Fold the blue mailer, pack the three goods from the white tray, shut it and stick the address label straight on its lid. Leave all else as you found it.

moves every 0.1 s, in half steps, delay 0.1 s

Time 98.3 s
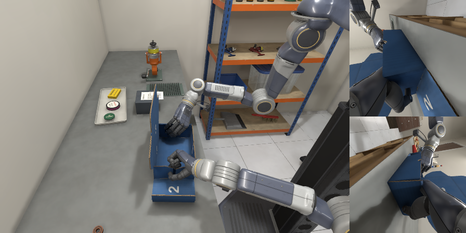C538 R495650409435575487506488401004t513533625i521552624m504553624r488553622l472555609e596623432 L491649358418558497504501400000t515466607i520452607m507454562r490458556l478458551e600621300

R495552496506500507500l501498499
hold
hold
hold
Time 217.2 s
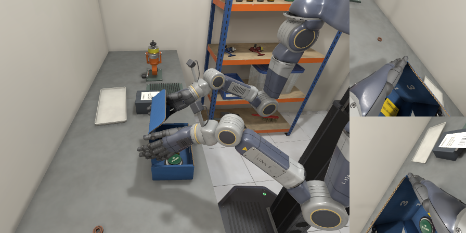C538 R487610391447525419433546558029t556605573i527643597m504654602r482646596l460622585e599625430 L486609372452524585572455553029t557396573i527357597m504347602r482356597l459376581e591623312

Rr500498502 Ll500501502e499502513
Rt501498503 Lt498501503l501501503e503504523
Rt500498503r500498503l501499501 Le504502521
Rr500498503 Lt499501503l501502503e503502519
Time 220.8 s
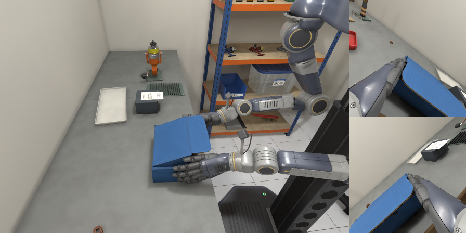C538 R516637393443536426424512564030t554604576i527643597m504654602r482645597l460622586e643615418 L515637368449537578580488559027t548394575i527357597m504347602r482356597l460377585e639615328

Rt502498502l500501498
Rt504497502 Lt506504502
Lt507504502
R499498493504496502500t501498503l500501499 L496494509497504503500t509505502
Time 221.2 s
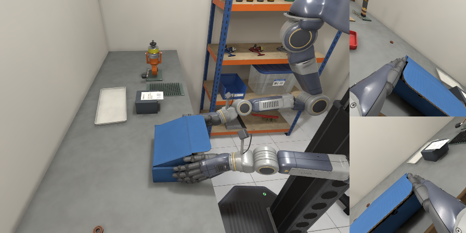C538 R516637393443536426424513564030t556603574i527643597m504654602r482645597l460622586e643615418 L515637368449537577580487559027t551394574i527357597m504347602r482356597l460377585e639615328

R485482494506494511500t499498504 L483478508496506514500
R476468501506492518500l499502498 L475466502496508520500t508505503
R477468512l499502498 L473464491
R482468521500498500500 L479462478497502501500
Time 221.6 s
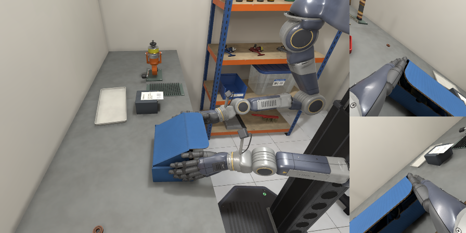C538 R513633394442533425422505562030t555604574i527643597m504654602r482645597l460623585e640617422 L512633368448533579582494557029t554396574i527357597m504347602r482356597l460377585e636617325

R492460529495502491500t502498501 L490456472503500493500t506503501
R500454535491504485500t500502498l500499500 L499454467508498486500t499499499
R503452534489504485500t499503497l501499501 L501452468509496484500t496497498
R503460528490504487500 L501460472508496486500
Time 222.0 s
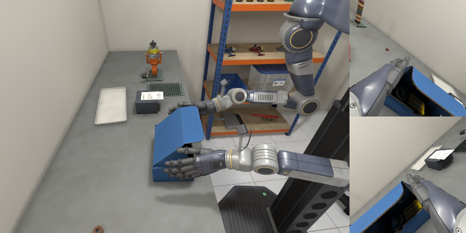C538 R510624400444533424423512562032t557601577i527643597m504654602r482645597l460624584e637618421 L509624362449533580582488557032t561399576i527357597m504347602r482356597l460377585e633618322

R502480516 L502480486t497498499
Rt501500500
L502498501500500500500
Rt499500500
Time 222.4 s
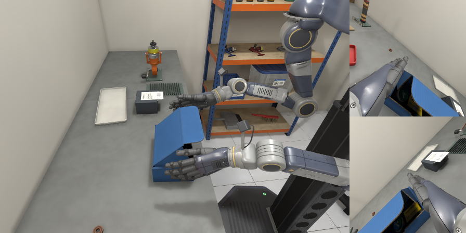C538 R511619403445533424425520563030t556604575i527643597m504654602r482645597l460623585e635619420 L509619359450534580579481558029t556396574i527357597m504347602r482356597l460377585e631619323

Rt497501500
R503496499 L502498501
R503486499t499501500e499488502 L502488501e499488497
R502470501t501500500e499470502 L500470500e499470497
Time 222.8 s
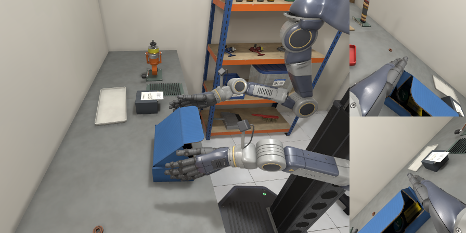C538 R511619403445533424425519563029t555604575i527643597m504654602r482645597l460623585e635619420 L509619359450534580579481558029t556396574i527357597m504347602r482356597l460377585e631619323

R502458501e498460499 L500456500e498460499
R503450499t499500500e496460500 L502450501e498460499
R503450499t500500499e496462500 L502450501e498462499
R502456501t501500500e496462500 L502456501e500460500
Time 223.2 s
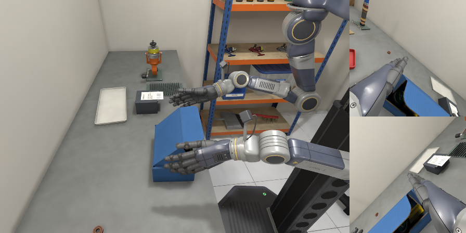C538 R511610403444533424425519563029t555604575i527643597m504654602r482645597l460623585e634612421 L509610359450534580579481558029t556396574i527357597m504347602r482356597l460377585e630612323

R502460501t501500500e498462499 L503460499e502460501
R503464499e500462500 L503464499e503460499
R503464499e500462500 L503464499e501460498
R502468501t501500500e500460500 L502468501e503460499
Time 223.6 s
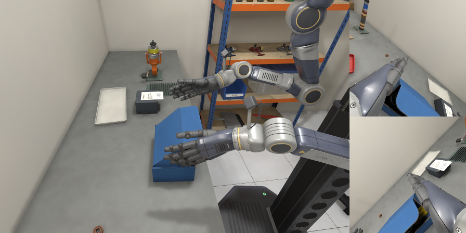C538 R511601403445533424425519563029t556604574i527643597m504654602r482645597l460623585e634603421 L509600359450534580579481558029t556396574i527357597m504347602r482356597l460377585e630603323

R502482501e503468499 L502482501e504466500
Rt499500500
Rt497501500
Rt496501500
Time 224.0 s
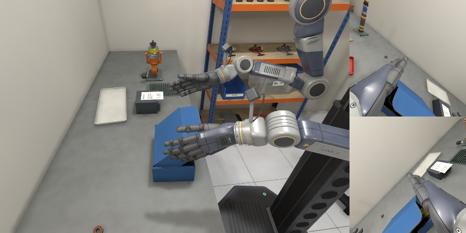C538 R511597403445533424425519563030t557603574i527643597m504654602r482645597l460623585e635596420 L509596359450534580579481558029t556396574i527357597m504347602r482356597l460377585e631596323

Rt499500500
hold
R511502505507492499500 L496502494497506497500
R523506512516480498500 L489508485491516492500
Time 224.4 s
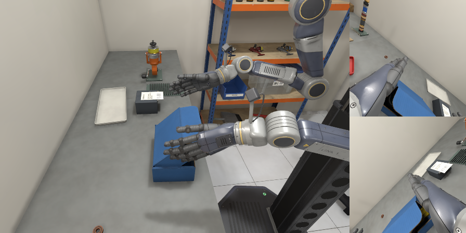C538 R511597403445533424425519563029t555604574i527643597m504654602r482645597l460623585e635597420 L509596359450534580579481558029t556396574i527357597m504347602r482356597l460377585e631597323

R530510517522472500500 L484512480487524490500
R532512518522470500500 L483514480487526490500
R533512519522472500500 L483514480487524490500
R533510519523472501500 L483514480487524490500
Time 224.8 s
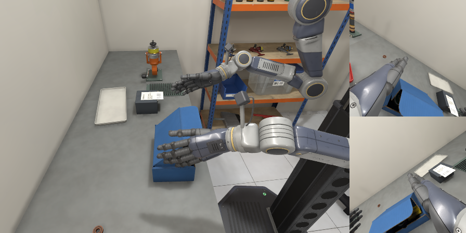C538 R517600406459545420414512550030t555604574i527643597m504654602r482645597l460623585e635597422 L506600355466543583586479546029t556396574i527357597m504347602r482356597l460377585e621600323

R534510517524470499500 L484514480487524490500
R532510516522470499500 L484512480485524489500
R533512514522472499500 L484514482485524489500
R532510512522472499500 L483514484487526490500
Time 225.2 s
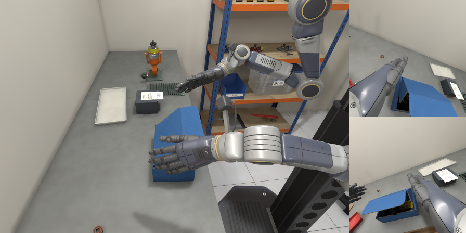C538 R525603410477559423405504531030t555604574i527643597m504654602r482645597l460623585e633598422 L503603351486554583592476531029t556396574i527357597m504347602r482356597l460377585e606602324

R531508504522470500500 L485514489485526489500
R529504497522470500500 L484514496483526488500
R528500490522472499500 L484514502483528488500
R527498483522474499500 L483514508483530488500
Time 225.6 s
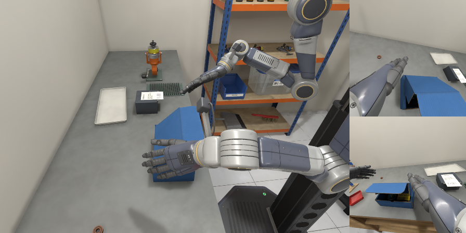C538 R532605412494572430400501510030t555604574i527643597m504654602r482645597l460623585e629599423 L500607348507563577594470515029t556396574i527357597m504347602r482356597l460377585e591602323

R524494475522474500500 L487514516484530487500
R520490467520474500500 L489512521484530487500
R518486462520476500500 L489512526483530488500
R517486460520476500500 L488512528483530488500
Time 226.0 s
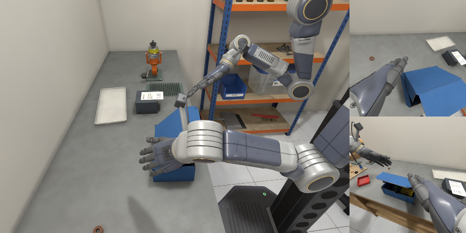C538 R537604407507582443401501490030t555604574i527643597m504654602r482645597l460623585e626600425 L497611351531570564592462497029t556396574i527357597m504347602r482356597l460377585e576598322

R518486458518476499500 L489514530483530488500
R518486458517476501500 L489514530483528488500
R516490457517476501500 L491518531483528488500
R515496454518478499500 L495526533485530489500
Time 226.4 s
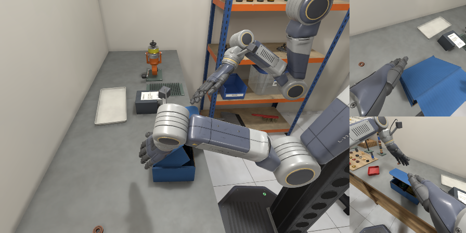C538 R541602398516589458404504472030t555604574i527643597m504654602r482645597l460623585e620601428 L495615356551573545586451482029t556396574i527357597m504347602r482356597l460377585e564592323

R511510448518478499500 L503548538485530489500
R506526444517478501500 L514572543485528489500
R505526459511484500500 L516562533489520491500
R503512482504494500500 L510526513
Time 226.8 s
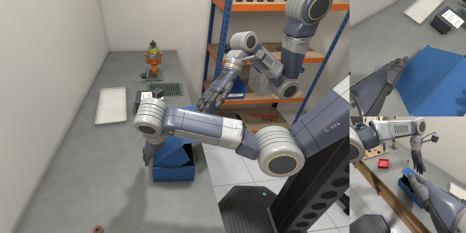C538 R544605388522594475411510456030t555604574i527643597m504654602r482645597l460623585e613602430 L496626364566571523575441470029t556396574i527357597m504347602r482356597l460377585e556587326

R503500497 L504502502499500502500
L503498499
hold
hold
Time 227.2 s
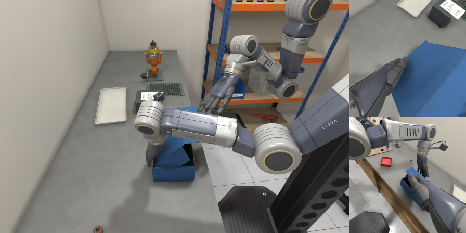C538 R544606385523595477412511454030t555604574i527643597m504654602r482645597l460623585e612602430 L497629366568571519573439468029t556396574i527357597m504347602r482356597l460377585e555586327

hold
L500498500
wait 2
R502500501
R497508503 L507502503
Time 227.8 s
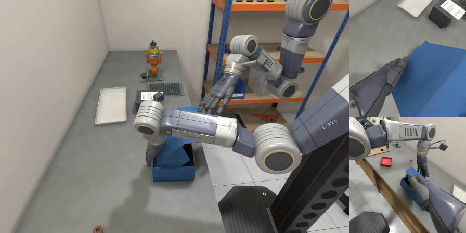C538 R544606385523595477412511454030t555604574i527643597m504654602r482645597l460623585e612602430 L496629365568571519573439469029t556396574i527357597m504347602r482356597l460377585e555586327

R491518505499498502500 L513504505
R498528504499498508500 L512504503500500504500
R506538501500500515500 L508504501499500508500
R509546499501500518500 L508504501499500508500
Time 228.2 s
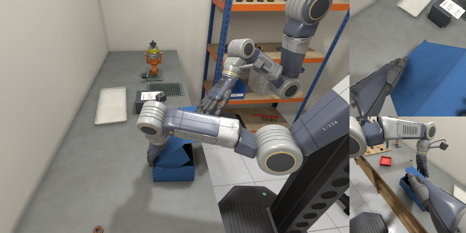C538 R542610386521595477412508453030t555604574i527643597m504654602r483645597l460623585e616602430 L498630366567572519574440469029t556396574i526357597m504347602r482356597l460377585e557588327

R506550501500500520500 L508504501501500509500
R502552501500500522500r500499501 L506508501501500513500
R500552500500500522500 L504510500500500515500
R496550500499500517500r499499502 L504506500
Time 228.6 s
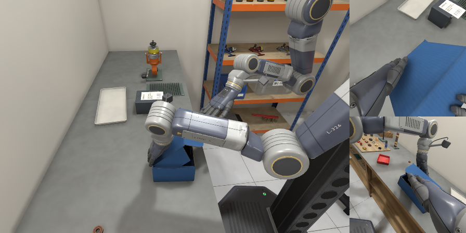C538 R543621386506597477412495453030t555604574i527643597m504654602r483645597l460623585e631598433 L499632366560577519579446469030t556396574i526356596m504347602r482356597l460377585e562591326

R489544500498502514500r499499502 L503502499500500504500
R480540500500502515500 L503502499500500504500i501501501
R476534501500500515500r498499501 L503504499499500508500
R480524500499500513500r498499501 L504508500498500514500
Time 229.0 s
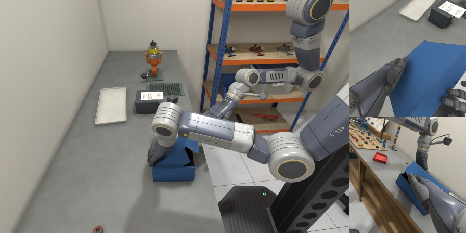C538 R540631386493597476413483454030t555604574i527643597m504654602r484645597l460623585e638595435 L499633366556581519582451469030t556396574i527356596m504347602r482356597l460377585e565593326

R485518500501500509500r497499501 L506512501500500520500
R487514499501500507500 L509514499500502522500
R487514499499500506500r497499501 L509516499499502523500
R492516499500500504500 L506520501499500528500l500500499
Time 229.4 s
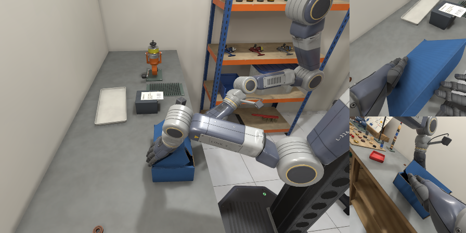C538 R535635386484596476415474453030t555604574i527643597m504654602r483645597l460623585e638595435 L499636366544588518587462469030t556396574i527356596m504347602r482356597l460377585e572596325

R498516499501500503500r497499500 L504522502501500533500i501502503
R503518499499500502500 L504524500500500537500l499500500
R503518499499500502500r497498502 L504526500498500536500l500500501
R504516500r497498503 L503528499498502536500
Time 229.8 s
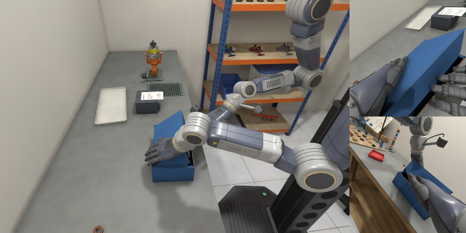C538 R534639386479595476417470453030t555604574i527643597m504654602r483645597l460623585e639595436 L498640366521596519594485470029t556396574i527356597m504347602r482356597l460377584e584601324

R506514501r497500500 L502530501498502536500i500502502
R506512501 L500530500498500536500t500501501i500502502
R509508499r497503497 L498528499498500534500
R504502500m500500499r497504496 L501522498498502521500i500500499l500500499
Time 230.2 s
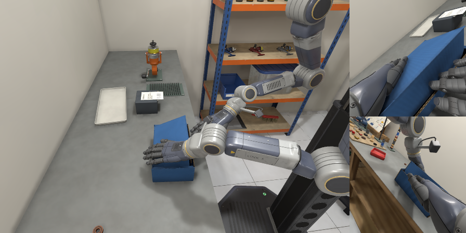C538 R536643386479595476417470453029t555604574i527643597m505653602r482640602l460623585e640594437 L496645366494598518595511470028t555396574i527358599m504347602r482356597l460377585e597602323

Rr497504495 L504512500i500498498
Rr498506493 Lt502501501
Rr498505494
Rr498506493 Lt501501501
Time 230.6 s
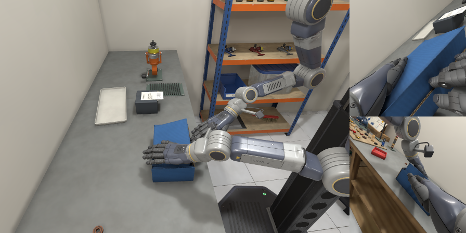C538 R537644386480595476417471453029t555604574i527643597m504653601r482641601l460623585e641594437 L496647366485597517593519469029t555396574i527356597m504347602r482356597l460377585e600602322

R498492504m500500501r498506493 L506502501l500500501
R505478530497502501500r498506493 L508480497497510501500i499500499
R505462561496502505500r498505493 L509456493496522500500t500500501
R479458569495502507500r499502497 L514454488495530502500t501500500
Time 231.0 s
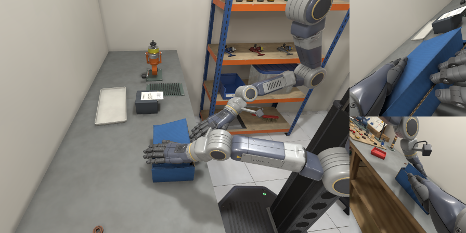C538 R537643389479595476416470454030t555604574i527643597m504654602r481646596l461623585e642593438 L496645366486598517592519466030t555396575i527357597m504347602r482356597l460377585e601603322

R445458568494502508500r502498503 L523470488495536502500t500499499l500500499
R428460567493502510500r502497504 L525482487494538499500
R424466565491504511500r502497504 L523482486494536499500i500500501l500500499
R424472565489506515500 L523480488493536501500t501501500
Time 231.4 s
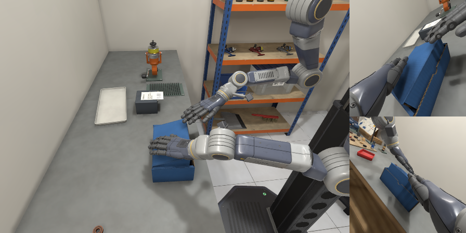C538 R527634405472592472418462457029t555604574i527643597m504653602r482646596l461623585e638595439 L501638363490598516580517443029t556396574i526356596m504347602r482356597l460377585e600603322

R424478565488508519500 L527482488493538501500
R422482565484508522500 L527482488494538499500t499500500
R427484560484508522500 L525482487494536499500t499500500
R456490538492506514500 L525482487494536499500i500500499
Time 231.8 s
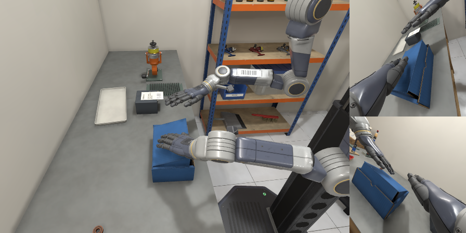C538 R509628419459584464422447466029t555604574i527643597m504653602r483645597l461623585e623601431 L506634361493599513560515422030t556397574i526356597m504347602r482356597l460377585e597602322

R486496512 L527488488494536499500
L525510491496526500500
R505498498500500500500 L526534496498516499500
L522546499
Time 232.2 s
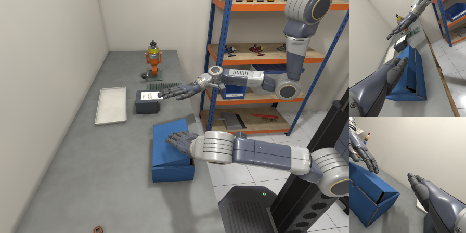C538 R502627424453580462425442470029t555604574i527643597m504653602r483645597l461623585e617602428 L511633358496599510539511409030t555396574i526357596m504347602r482356597l460377585e595602322

L516550498i501501502
L509544499i502501502m501501502
L504532500i502502502m502501502
L502518501i501501501
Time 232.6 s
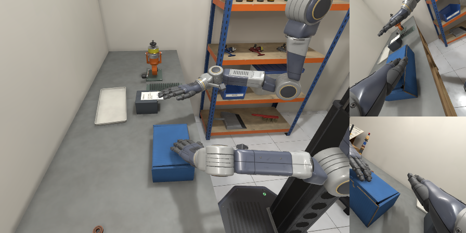C538 R503627424453580462425442470029t555604574i527643597m504653602r483645597l461623585e617602428 L515643358496599511536511407031t555396574i527356596m503345599r482356597l460377585e598602322

L502506501m502503504r500501501
Li499500500r500501502
Lm502504505
Lm502505505
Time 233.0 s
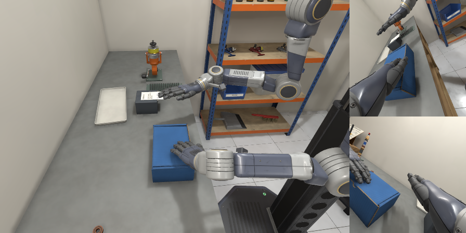C538 R503627424453580462425442470029t555604574i527643597m504653602r483645597l461623585e617602428 L515645358495599512536512408031t555396574i527357597m504344599r482355597l460377585e599602322

Rt511493504i500495505m500498502r500498502 Lm502505506
Rt523468521i499485515m501487511r500479516l500492508
Rt514438539i498477520m501470519r504428519l505461520 Lm502505506
Rt479416545i497470520m502465518r507403483l514426503 Lm502505505
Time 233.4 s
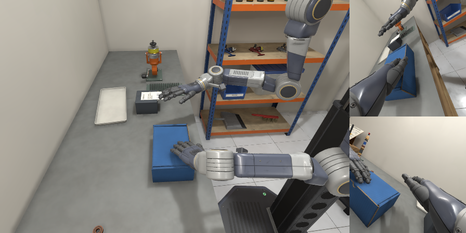C538 R503627424453580462425442470039t573585586i526634608m505644610r483630610l461617591e617602428 L514644358495599512536513408031t555396574i527357597m504345600r482355598l460377585e599602322

Rt441416529m501469511r506428454l516429469 Lm502506506
Rt451447511i499487506r503471456l505460458
Rt468472498m500492501l506491475 Lm502506507
Rt488490497r500499493l504500493
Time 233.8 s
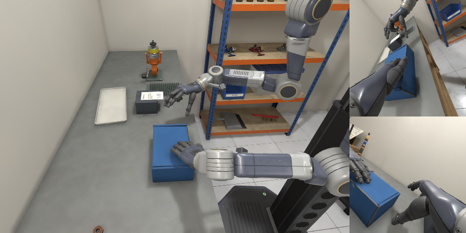C538 R503627424453580462425442470096t524495625i524607624m506608626r490541572l476538566e617602428 L514644358495599512536513408030t555396574i527357597m504345600r482355598l460377585e599602322

Rr500500495l502501496 Lm503506507
L503504499494502498500
Rt499499500l501500498 Lm503507508r500501500
hold
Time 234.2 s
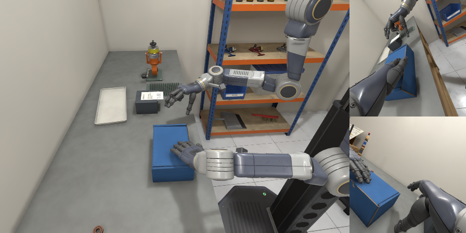C538 R503627424453580462425442470096t516488623i524606624m506606625r490540566l478539560e617602428 L514644358495599512536513408030t555396574i527357597m504345600r482355598l460377585e599602322

Lm502508508
Lr500500501
Lm502508508
R500498511498500504500t500505501i500491501m500495500 L503498499r500499500
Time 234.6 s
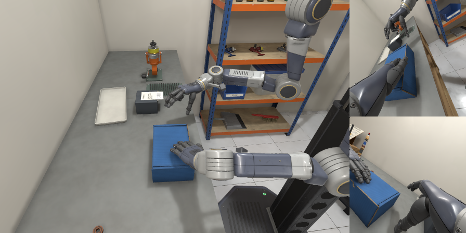C538 R503627424453580462425442470096t515487623i524606624m506606625r490540566l479539560e617602428 L514644358495599512536513408030t555396574i527357597m504346601r483355597l460377585e599602322

R500490550493504512500t500512501i500484501m500488500 L501474494m502508509
R499482589485506520500t500515501i500486501m500488500 L492450483496504498500
R499480604483508523500t500513500i500488500m500488500 L472444460500508500500m500502502r500501500
R498478606483508523500t500513500i500488500m500488500 L458448441502512501500m499495495
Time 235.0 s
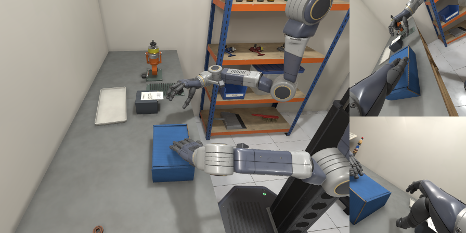C538 R502624437444571458431432477076t515501624i523590626m506594625r490540566l479539560e612602426 L513637355496599511534511407026t555396574i527357597m506353609r482355597l460377585e597602322

R496480605483508523500t500513500i500489500m500488500 L453452432502512501500m498494493
R495480602483508523500t500513500i500488500m500488500 L452454429502512501500
R498480601483508523500t500511500i500488500m500488500 L454454430502512501500m499498498
R499480593485506520500t500509500i500489500m500488500 L461458440502512501500m500499499
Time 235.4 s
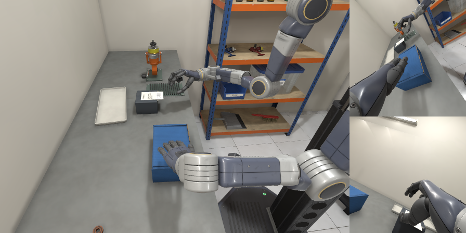C538 R500619461429554454444418491045t515517624i523575626m506579625r490540566l479539560e592601426 L502627340496599513525513404029t555396574i527357597m504347602r483355597l460377585e581600318

R501486555491504511500t500509500i500494500m500490500 L478474465
R504496517t500502500m500495500
Rt500503500m500497500
Rt500502499i500498499m500498499l500500499
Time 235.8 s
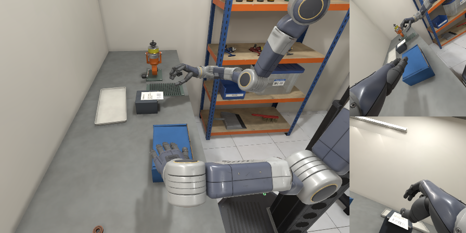C538 R500617471424545453450413497027t515525624i523567626m506568625r490540566l479539560e581598433 L497622334497599514521514403030t555396574i526357597m504347602r483355597l460377585e572596314

Rt500507499i500496499m500496499r500500498l500500498
Rt500501500i500499500m500499500r501500500l500500499
R499500497t500504500i500499500m500498500r500500499
Rt500498501i500502501m500502501r500500501 L502500501
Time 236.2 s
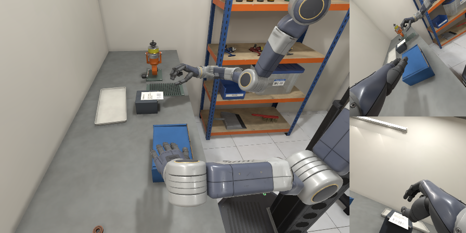C538 R500617471424546453450414497021t515529624i523564625m506565625r490540565l478539559e581598433 L497623334497599514521514403030t555396574i526357597m504347602r483355597l460377585e572596314

Ri500502500
hold
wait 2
R503504499 L501506498
R503518499e497516503 L503520499e497516497
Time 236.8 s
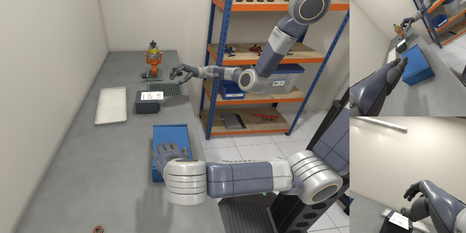C538 R500617470424546453450414497024t515528625i524566625m506567626r490540566l478539559e581598432 L497623334497599513521514403030t555396574i526357597m504347602r483355597l460377585e573596314

R502534501e497534503 L503534499e497534497
R500540500e497542501 L503540499e496542498
R501534498e498540499 L500534500e494540499
R501522498e498530499 L502522501e496528500
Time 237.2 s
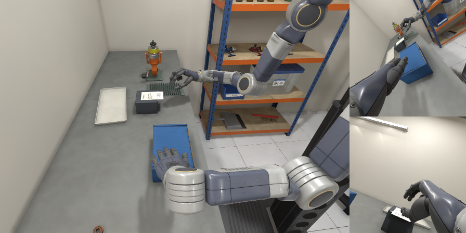C538 R500624470424546453450414497024t515528625i524566625m506567626r490540566l478539559e581604433 L497630334497599514521514403030t555396574i526357597m504347602r483355597l460377585e573602314

hold
L503500499500500500500
hold
hold
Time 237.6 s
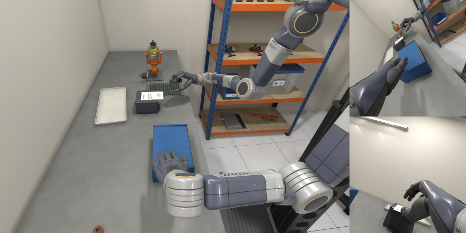C538 R499626470424546453450414497024t515528625i524566625m506567626r490540566l478539559e581608432 L497633334497599514521514403030t555396574i526357597m504347602r483355597l460377585e572606314

R478540500
R460574498
R472550499
R493514501
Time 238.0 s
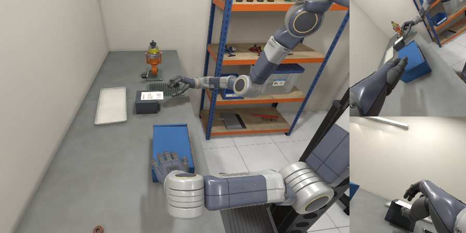C538 R495635470424545453450413497024t515528625i524566625m506567626r490540566l478539559e577606437 L497633334497599514521514403030t555396574i526357597m504347602r483355597l460377585e572606314

R503500499502500501500
hold
hold
hold
